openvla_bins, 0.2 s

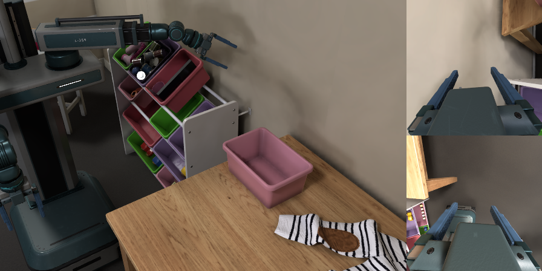R -510 241 1248, 3 80 61, -85 34 -41, 80. L 106 -322 1763, 88 36 31, -41 90 13, 80. Camera 1854, -3 -80 -60

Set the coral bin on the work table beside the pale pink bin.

128 128 128 128 128 128 255 120 111 163 136 115 131 255
